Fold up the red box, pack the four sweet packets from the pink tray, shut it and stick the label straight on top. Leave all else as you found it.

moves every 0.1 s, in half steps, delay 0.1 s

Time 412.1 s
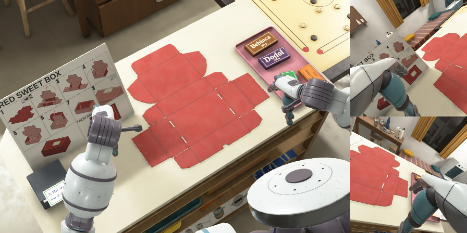C559 R595875487500600499468500595119t521486652i530630654m506630655e711860439 L448869453500600500533500406119t521513652i530370654m506370654e430887345

hold
R500494500 L500494500
R500482500e504474500 L500482500e496478495
R500466500e507452499 L500466500e493458492
R502450501502500501500e507438499 L500448500502500501500e493442492
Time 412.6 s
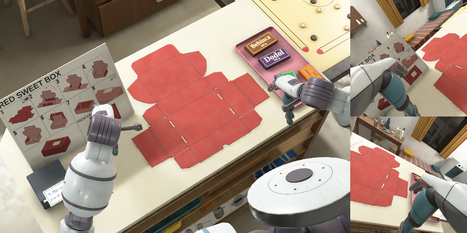C559 R595872487500600500468500595119t521486652i530630654m506630655e711856439 L448865453500600500533500406119t521513652i530370654m506370654e429883344

R500442500e502440501 L501442498e492440498
R500440500e502442501 L500440500e494442499
R500450500e501446498 L499450502e497446496
R500454500500500500500e502446496 L499454502e498448495
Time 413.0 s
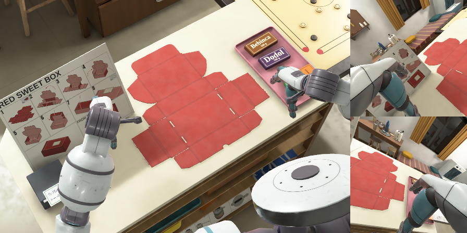C559 R595860487499600500467500595119t521486652i530630654m506630655e712844439 L448854453500600500533500406119t521513652i530370654m506370654e428871344

R500454500e502448496 L500454500e499450493
R500454500e503448495 L501454498e500450491
R500456500e501448494 L501454498e501450489
R500456500e502444492 L500456500e501446489
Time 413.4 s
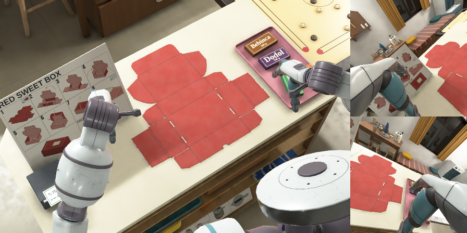C559 R595851487500600500468499595119t521486652i530630654m506630655e712833438 L448844453500600500533500406119t521513652i530370654m506370654e428860343

R500458500e503444490 L500458500e502446488
R500470500e505446487 L500472500e505450482
Re505460487 Le506464480
R501502498498500499500 L500502500498500499500
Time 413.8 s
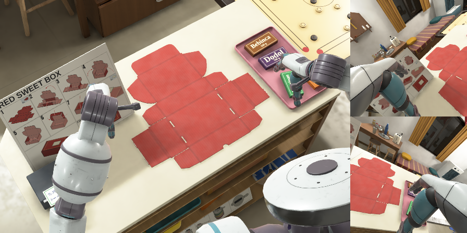C559 R595844487500600500468500595119t521486652i530630654m506630655e713823436 L448838453500600500533500406119t521514652i530370654m506370654e429850340

L500508500
hold
R499494502
hold
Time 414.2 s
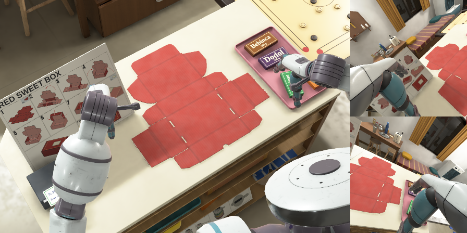C559 R595845487500600499468501595119t521486652i530630654m506630655e713823435 L448839453500600499533499405119t521513652i530370654m506370654e429850340

hold
B500498501
B500494504
B501488508
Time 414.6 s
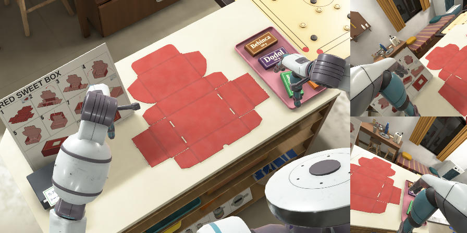C559 R595845487500600500467500594119t521486652i530630654m506630655e713823436 L448839453500600499533499406119t521513652i530370654m506370654e430850339

B501483511
B501478514
B501473517
B502469520
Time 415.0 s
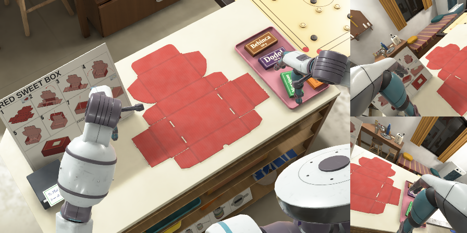C559 R597845491500600500464500593119t521486652i530630654m506630655e716823444 L452839451500600499537499407119t521513652i530370654m506370654e437850336

B502466522
B503464524
B503462525
B503461526
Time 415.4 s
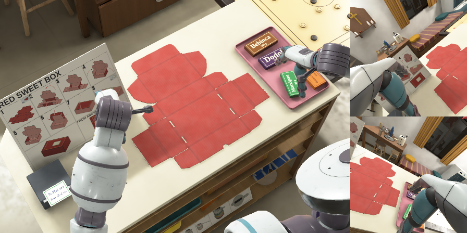C559 R599845497500600500458500591119t521486652i530630654m506630655e721823458 L457839448500600500543499410119t521513652i530370654m506370654e450850332

B502461526
B502461526
B502462525
B502464524
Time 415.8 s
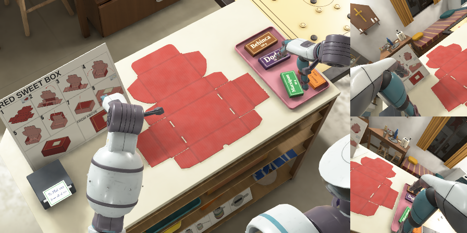C559 R601845504500600500451500587119t521486652i530630654m506630655e726823474 L463839444500600500549500413119t521513652i530370654m506370654e464850329

B502467521
B502471519
B502475516
B501479514
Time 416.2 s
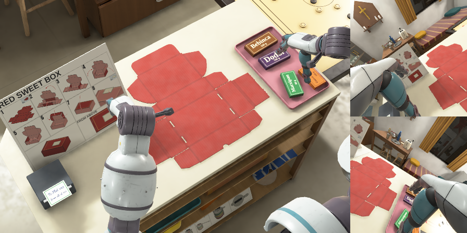C559 R603845509500600500446500584119t521486652i530630654m506630655e728823487 L468839442500600500554499416119t521514652i530370654m506370654e475850327

B501484511
B501490507
B500495503
hold
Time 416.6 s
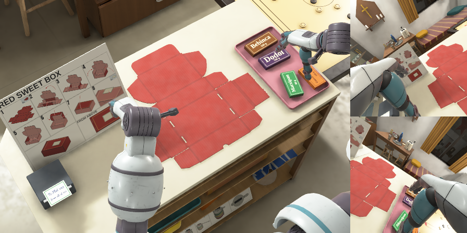C559 R603845512500600500444500583119t521486652i530630654m506630655e729823492 L470839441500600499556499417119t521513652i530370654m506370654e480850326

hold
hold
hold
hold
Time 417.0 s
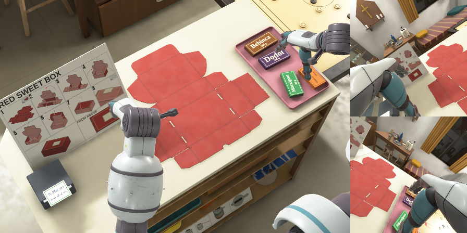C559 R603845511500600500444500583119t521486652i530630654m506630655e729823491 L469839441500600500556499417119t521513652i530370654m506370654e480850326

E496499
E482496
E467492
E463491
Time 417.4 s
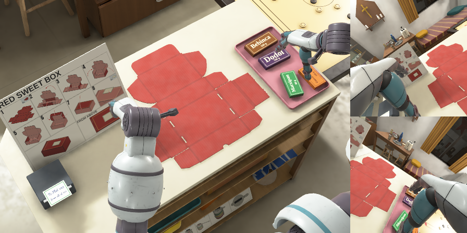C559 R603845511500600500444500583119t521486652i530630654m506630655e729823491 L470839441500600500556499417119t521513652i530370654m506370654e480850326

E473494
hold
hold
hold
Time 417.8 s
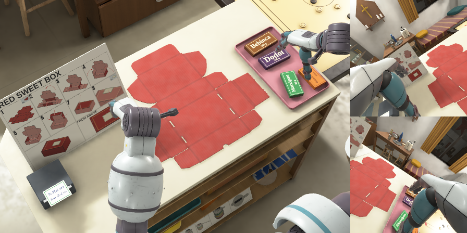C559 R603845511500600500444500583119t521486652i530630654m506630655e729823492 L470839441500600500556499417119t521513652i530370654m506370654e480850326

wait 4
Li498500500m500515500
Li495500500m500548488
Li493500499m502568459
Li494500499m503554442
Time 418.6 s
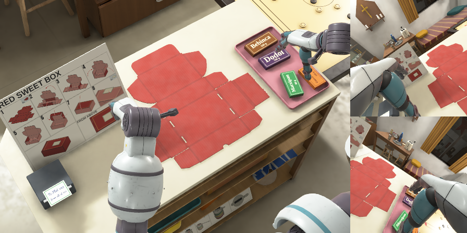C559 R603845511500600500444500583119t521486652i530630654m506630655e729823492 L470839441500600500556499417105t521514652i526371653m506406648e480850326

Lm503525455
Lm501506479
Lm500501494
hold
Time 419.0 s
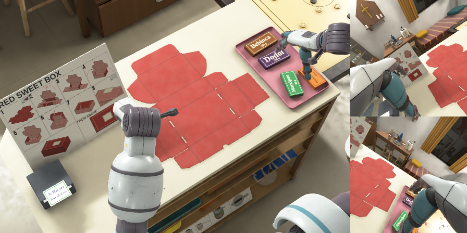C559 R603845511500600500444500583119t521486652i530630654m506630655e729823492 L470839441500600500556499417085t521514652i522371653m509446594e480850326

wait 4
Ri499500500m500495500
Ri496500500m500471496
Ri494500499m501438475
Ri493500499m502438452
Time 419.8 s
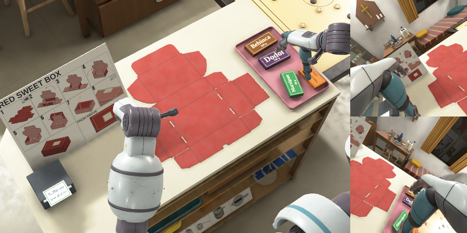C559 R603845511500600500444500583113t521486652i527629654m506609652e729823492 L470839441500600500556499417086t521514652i522371653m508445593e480850326

Rm502461449
Rm502485469
Rm501496489
Rm500498493
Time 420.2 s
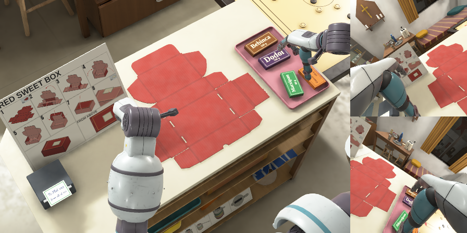C559 R603845511500600500444500583086t521486652i522630653m508555599e729823492 L470839441500600500556499417086t521514652i522371653m508445593e480850326

hold
hold
hold
hold
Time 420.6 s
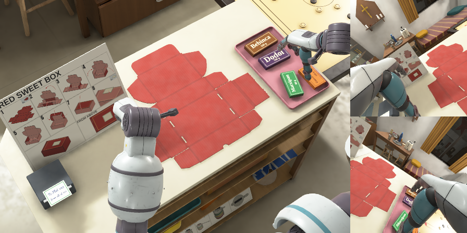C559 R603845511500600500444500583085t521486652i522630653m508554593e729823492 L470839441500600500556499417086t521514652i522371653m508445593e480850326

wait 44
R498502499
R496504495496502502500
R494506491492502504500
R492508487491504506500e503496499
R490510483488504506500e503494499
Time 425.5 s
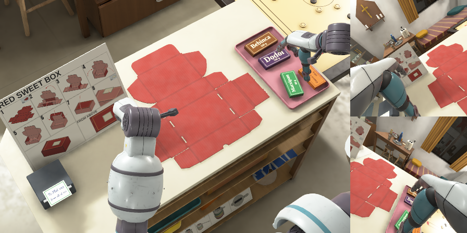C559 R602846510498600496446502584085t521486652i522630653m508554593e729823491 L470839441500600500556499417086t521514652i522371653m508445593e480850326

R486512478484506509500e504494501
R483514476480508511500e503498499
R480518472478510511500e504498501
R478514468474512513500e503496499
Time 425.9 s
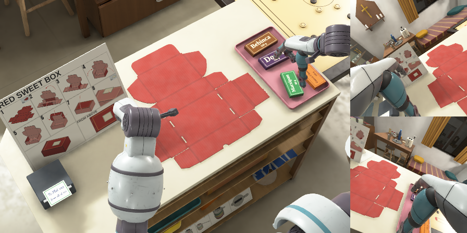C559 R598849504490598484450509586085t521486652i521629653m508554593e730822492 L470839441500600500556499417086t521514652i522371653m508445593e480850326

R477518462471514514500e506496499
R477516460467516516500e507496497
R476516457464518517500e507496497
R476516454460520516500e504496498
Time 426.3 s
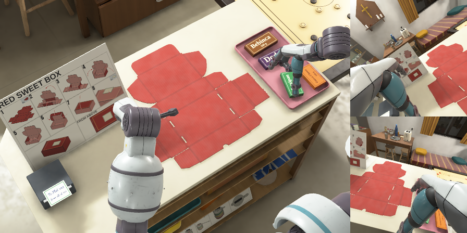C559 R592852495477591464458524587085t521486652i521629653m508554593e730821491 L470839441500600499556499417086t521514652i522371653m508445593e480850326

R475512451455524515500e506494499
R474512450449528514500e506494499
R472508449445530513500e504496498
R466504450439532514500e504496498
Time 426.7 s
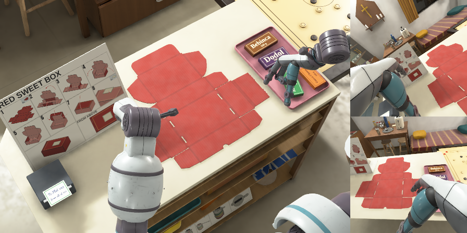C559 R586853484460571442470549582085t521486652i521629653m508554593e731820491 L470839441500600500556500417086t521514652i522371653m508445593e480850326

R462500452434536515500e501498498
R456492458427540515500e500500500
R449482468422540514500e496504502
R443472485421540516500e491508503
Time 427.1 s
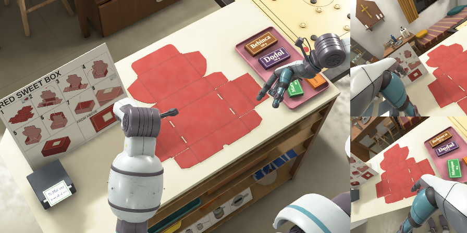C559 R576850475437533430482582555085t521486652i521629653m508554593e731821491 L470839441500600500556499417086t521514652i522371653m508445593e480850326

R435462506421538519500e485514504
R429454529425536524500e479518505
R425446555431538530500e477522506
R426444580434540532500e472528505
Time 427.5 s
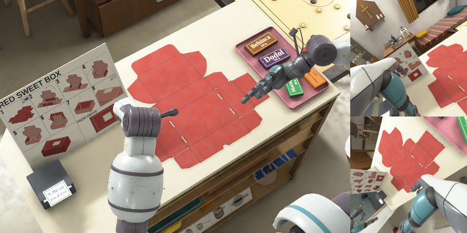C559 R561839480418488443477596512085t521486652i521629653m508554593e726824493 L470839441500600500556499417086t521514652i522371653m508445593e480850326

R427444603437544535500e467532506
R429444624440546534500e461534507
R438452639438550533500e457536507
R446458650437552532500e453538504
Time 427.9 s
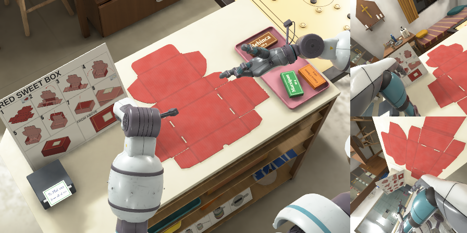C559 R547826506414451483454587483085t521486652i521629653m508554593e718830495 L470839441500600499556499417086t521514652i522371653m508445593e480850326

R455470654432554528500e449538504
R462480654429554526500e443538505
R469494651425554524500
R475512643422550522500
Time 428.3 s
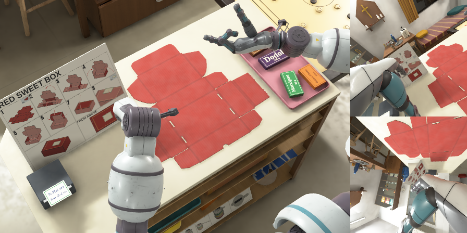C559 R540822539428442539430563466085t521486652i521629653m508554593e707838496 L470839441500600499556499417086t521514652i522371653m508445593e480850326

R479526629419548519500e433536502
R482546614415546517500e431532501
R485564596415544514500e430532500
R486580580414540511500e429532497
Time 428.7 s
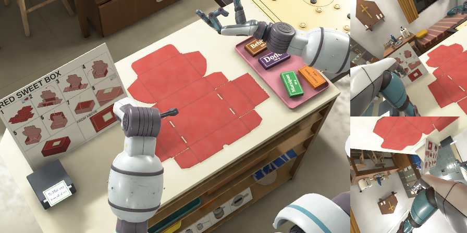C559 R538831565454471584413532463085t521486652i521629653m508554593e694845496 L470839441500600499556499417086t521514652i522371653m508445593e480850326

R490592564415538507500e432530497
R495596550417536501500e433522498
R499594536420534496500e436514497
R506586526425532492500e440506500
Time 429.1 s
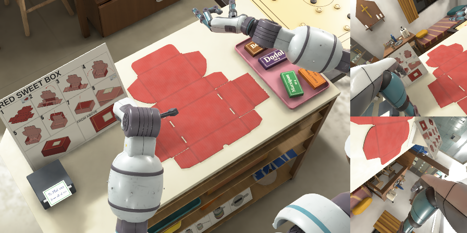C559 R538853576477523595404511474085t521486652i521629653m508554593e681849496 L470839441500600499556499417086t521514652i522371653m508445593e480850326

R515576517429528490500e444498503
R522566510433524485500e449492506
R527548504436520483500e452484510
R529534496439514482500e456478511
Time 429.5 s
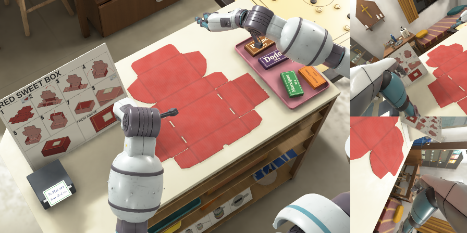C559 R542868578496565576401510487085t521486652i521629653m508554593e671848497 L470839441500600499556499417086t521514652i522371653m508445593e480850326

R531526487439510482500e460476512
R529510479443504485500e462472513
R527506468444500486500e463474511
R523496460446496487500e467476509
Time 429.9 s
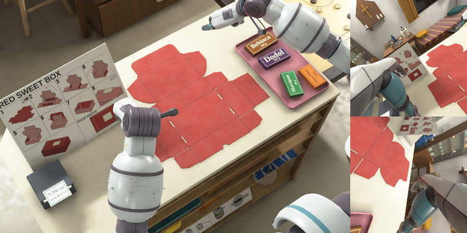C559 R549873572506589545402514485085t521486652i521629653m508554593e664844499 L470839441500600500556499417086t521514652i522371653m508445593e480850326

R520492453449494489500
R515490447451492490500
R513486446454492493500
R511484445456490494500
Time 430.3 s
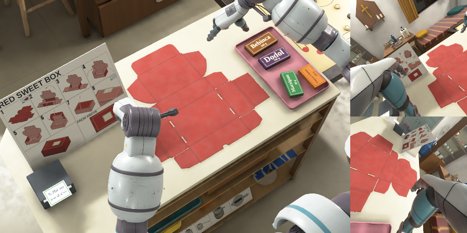C559 R552871560510599513404513474085t521486652i521629653m508554593e658841500 L470839441500600500556499417086t521514652i522371653m508445593e480850326

R510484446458490493500
R506484449462490496500e477486501
R507484454465490495500e482488502
R507484458469492496500e484492501
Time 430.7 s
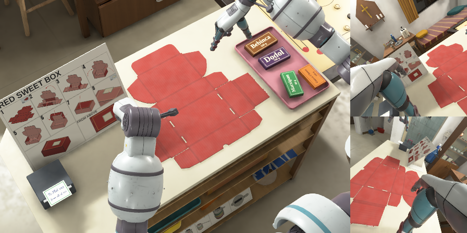C559 R554867548513598487407507464085t521486652i521629653m508554593e654838500 L469839441500600500556500417086t521514652i522371653m508445593e480850326

R506486463473492496500e484496499
R505486467477492499500e487496498
R507486473480492498500
R506492480484494499500
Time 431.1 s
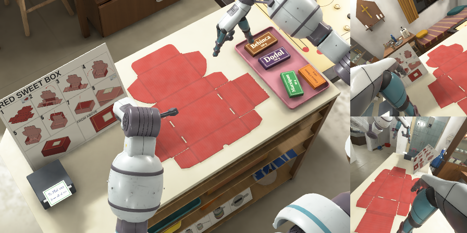C559 R555864540515595472409502458085t521486652i521629653m508554593e652838500 L470839441500600500556499417086t521514652i522371653m508445593e480850326

R503490485488496499500
R502494489491498499500
hold
R501500498
